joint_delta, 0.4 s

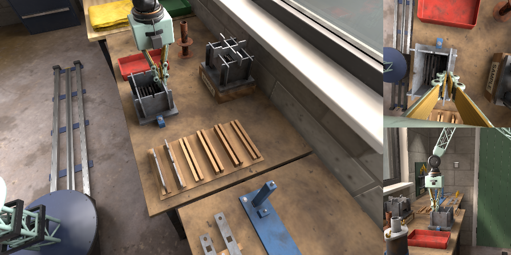R joints -13 50 105 0 26 -77, 777 171 916, -1 0 -100, 100 -1 -1, 4. Torso joints 244. Camera 679 -438 1429, 19 55 -81, 93 -37 -3

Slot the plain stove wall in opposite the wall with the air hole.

R500504501500493499496
